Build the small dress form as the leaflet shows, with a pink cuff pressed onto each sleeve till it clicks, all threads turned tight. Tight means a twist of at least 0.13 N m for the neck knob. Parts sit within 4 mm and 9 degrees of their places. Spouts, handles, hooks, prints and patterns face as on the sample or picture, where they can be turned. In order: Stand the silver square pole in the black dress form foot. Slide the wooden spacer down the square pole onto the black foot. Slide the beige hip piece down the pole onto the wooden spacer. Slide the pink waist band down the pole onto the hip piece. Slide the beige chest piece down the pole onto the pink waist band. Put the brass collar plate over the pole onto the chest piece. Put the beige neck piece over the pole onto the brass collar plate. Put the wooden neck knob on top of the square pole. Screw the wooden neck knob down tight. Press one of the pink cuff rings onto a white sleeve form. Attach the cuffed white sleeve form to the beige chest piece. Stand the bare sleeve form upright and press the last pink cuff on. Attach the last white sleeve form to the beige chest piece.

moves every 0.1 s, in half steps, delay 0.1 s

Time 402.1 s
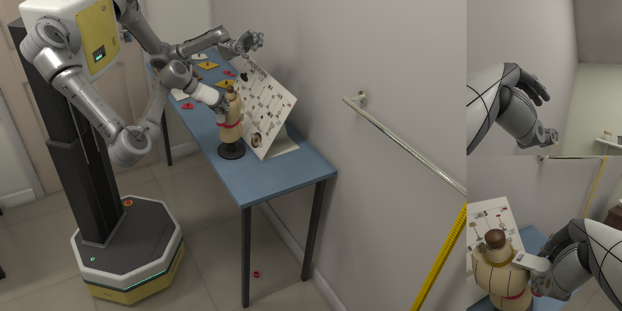C540 R484707576526588540585498448028t515527634i526572636m506572635r489547560e418683489 L515663610517500401437577490048t513482634i526418635m507417635r489456571e414706687

R496500498t501517496
Rt501517496
Rt501517496
Rt500513497i499493498m500494498
Rt500504499i500498499m500498499
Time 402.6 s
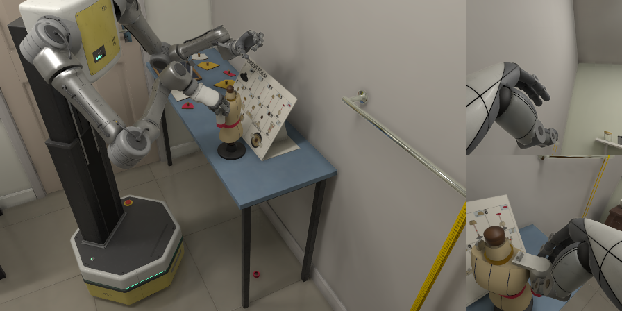C540 R484708576526588540585499448028t515527634i526572636m506572635r489547560e417683489 L515663610517500401437577489048t513482634i526418635m507417635r489456571e414706687

Rt500499500i500501500m500501500
hold
R497498499i500501500m500501500
Rt500499500i500501500m500501500
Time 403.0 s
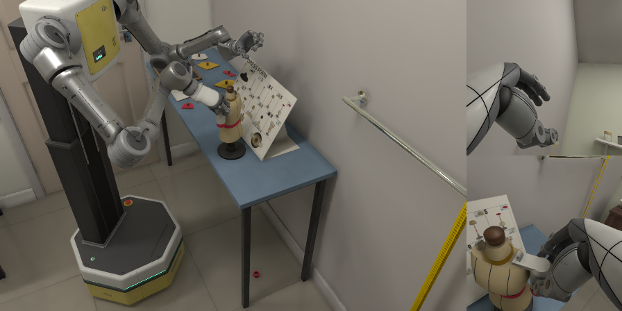C540 R484708576526588540585499448032t514525634i526573636m506573635r489547560e417683489 L516663610517500401437577489048t513482634i526418635m507417635r489456571e414706687

Rt500497500i500503500m500503500
Rt499495500i500507500m500506500r500499503
Rt499496500i500506500r500497506
Rt500499500m501504500r500497507
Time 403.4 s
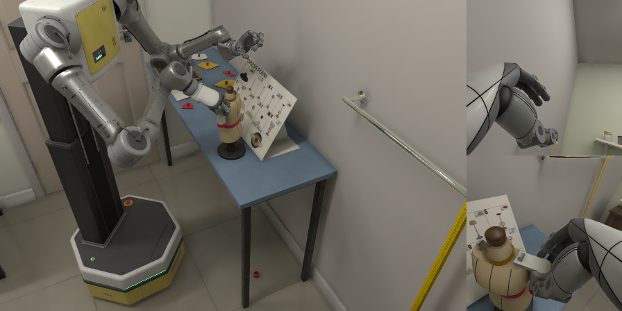C540 R484708576526588540585499448041t514521634i526579636m506578635r489546562e417683489 L515663610517500401437577489048t513482634i526418635m507417635r489456571e414706687

Rr500498507
R494488494t500497500i500503500m500504500
R491478489t499494500i500506500m500506500r500500503
R487462482
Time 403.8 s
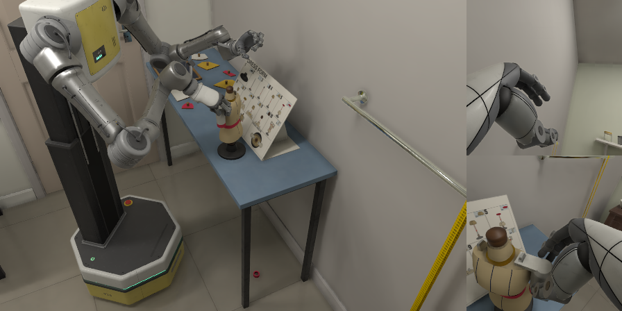C540 R484707576526588540585498448044t514520634i526581636m507581635r489543570e417683489 L516663610517500401437577489048t513482634i526418635m507417635r489456571e414706687

R485454479m500503500r500500501
R486458480e507480480
R487470487
R493484492
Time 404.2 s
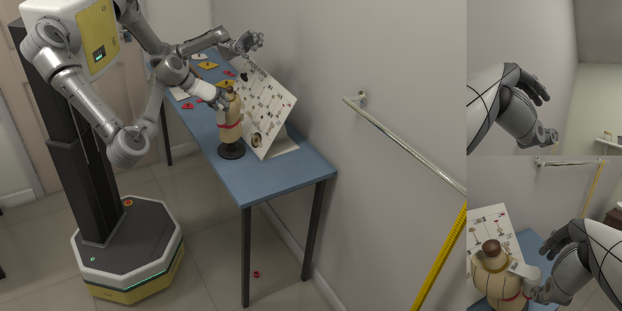C540 R482699572526588541585498448055t513515634i526586636m507586635r489543571e418680485 L515663610517500401437577489048t513482634i526418635m507417635r489456571e414706687

hold
hold
hold
R488496491501504497500 L490500506499496503500
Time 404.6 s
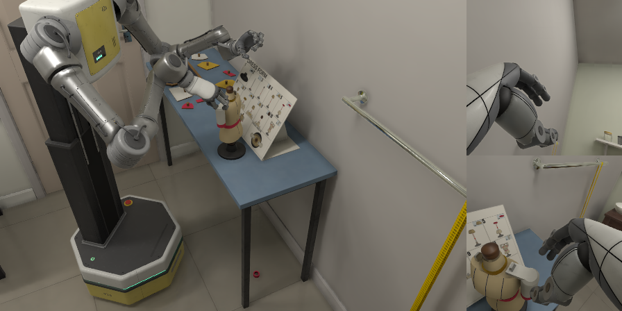C540 R481697572526588540585499448055t513515634i526586636m507586635r489543571e418679484 L516663610517500401437577489048t513482634i526418635m507417635r489456571e414706687

R477492481502508496500 L482506517500492504500
R457488467503514493500 L469514537502486508500
R441490456504520491500e456522477 L456518554502482511500
R436516452504522488500e438530474 L444524570502482511500
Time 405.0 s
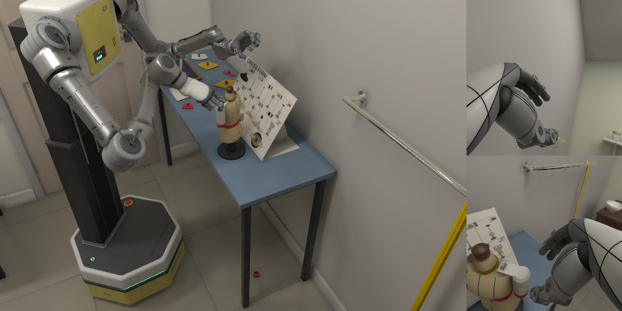C540 R474695565534585539580496440055t513515634i526586636m507586635r489543571e412683481 L511666618526502403433573484048t513482634i526418635m507417635r489456571e403705695

R440550454503522489500e423538476 L439526581501486509500
R455580464502518492500e420538480 L441528584501490506500
R468594473501512495500e425532484 L442528586501492506500
R474592480502508496500e436526487 L443530585500492504500
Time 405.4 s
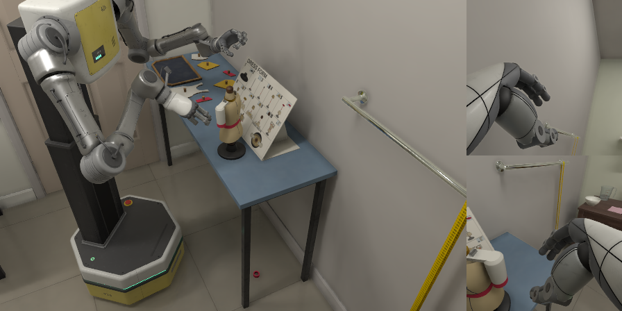C540 R466707558544582536572493431055t513515634i526586636m507586635r489543571e400689478 L500671633534505406431570479048t513482634i526418635m507417635r489456571e387704700

R478580483502506499500e448520491 L442528586500492504500
R483558487502504499500e465512495 L439528585500494504500
R489536493 L439526585500494504500
R493518497 L440528587499494503500e430492484
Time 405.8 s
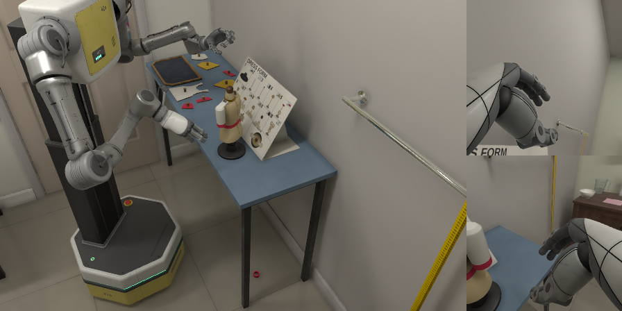C540 R462722555546581536569493428055t513515634i526586636m507586635r489543571e388693476 L487678651539507408430567476048t513482634i526418635m507417635r489456571e368703698

L440530587499494503500e435490485
L440530587500494504500e440488485
L442530586500494504500e445486486
L442532586499492505500e451486487
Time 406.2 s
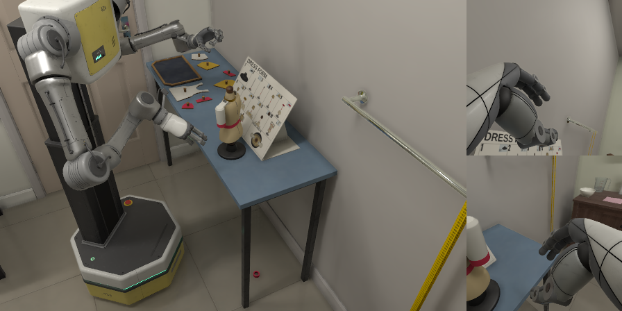C540 R462724555546581536569493428055t513515634i526586636m507586635r489543571e387694475 L475684670543509410429565472048t513482634i526418635m507417635r489456571e353700695

L442534586499492505500e456486489
L441538584500490504500e459486490
L443542580501488506500
L450550569501486509500
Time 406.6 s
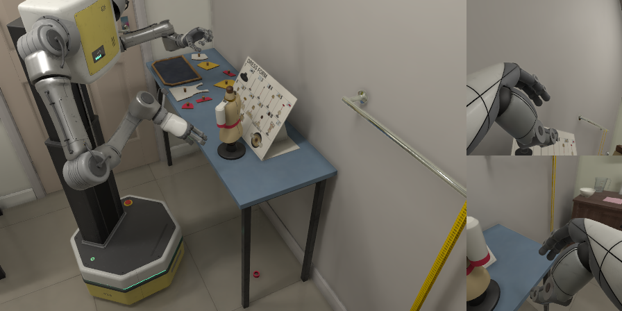C540 R462724555546581536569493428055t513515634i526586636m507586635r489543571e387693475 L463692688550511414429562467048t513482634i526418635m507417635r489456571e343697693

L458554555502486511500
L469544537501488509500
L481528523501490506500
L491512508
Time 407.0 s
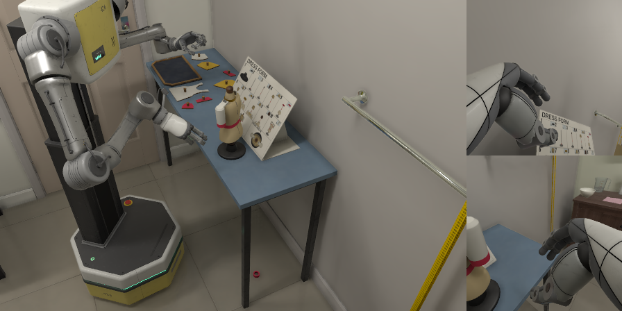C540 R462724555546581536569493428055t513515634i526586636m507586635r489543571e387694475 L456702699557515419428557460048t513482634i526418635m507417635r489456571e337695689

hold
L497500499
hold
hold
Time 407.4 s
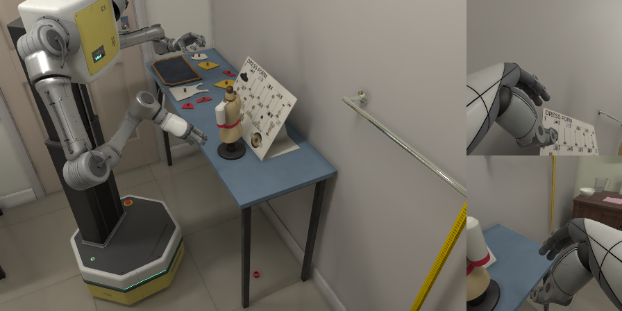C540 R462724555546581536569493428055t513515634i526586636m507586635r489543571e387694475 L455703699558516420428557460048t513482634i526418635m507417635r489456571e336695688

B501497502
B503493505
L498496497 B505487510
B508481514
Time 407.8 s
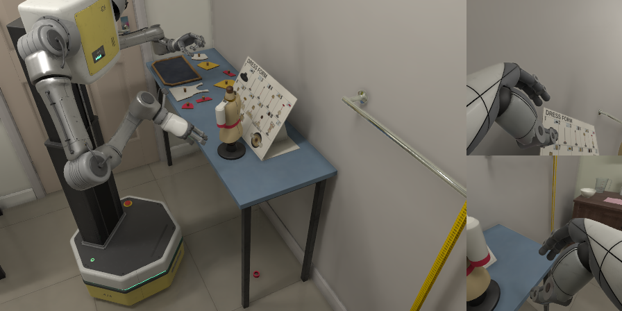C540 R463724554546581536570492429055t513515634i526586636m507586635r489543571e388694474 L454703699558516420429557459048t513482634i526418635m507417635r489456571e335695687

B510475517
B512471521
B514466525
B516461528
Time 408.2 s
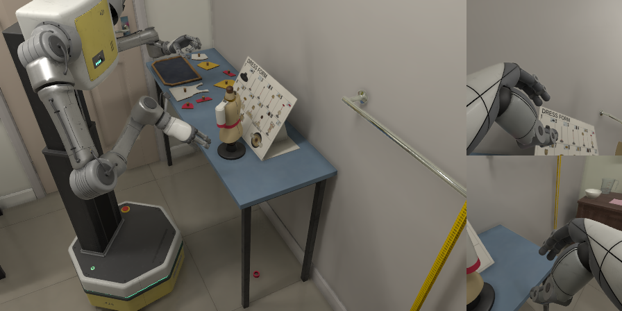C540 R466724548544581539574493433055t513515634i526586636m507586635r489543571e395693465 L450703692563516424431557455048t513482634i526418635m507417635r489456571e332695675

B518457531
B520453535
B522449538
B524445540
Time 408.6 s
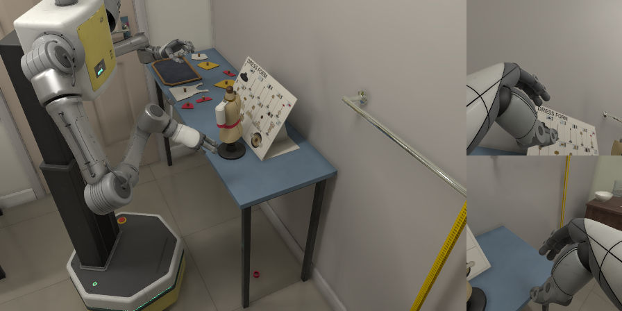C540 R473724539540581543580493440055t513515634i526586636m507586635r489543571e410693451 L443703681570516430436557449048t513482634i526418635m507417635r489456571e328695654

B526442542
B527439545
B528437547
B529435548
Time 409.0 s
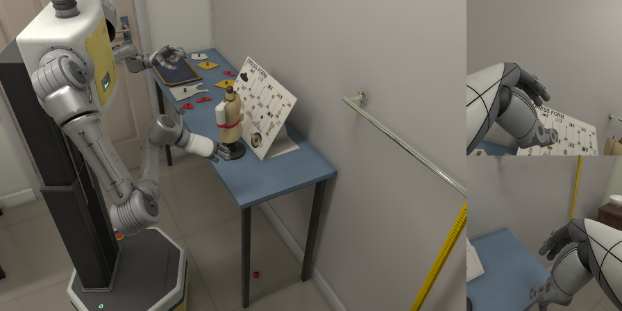C540 R484724528534581547587493451055t513515634i526586636m507586635r489543571e431694433 L436703665578516440443557441048t513482634i526418635m507417635r489456571e325695624

B530433549
B530432550
B530430551
B531430552
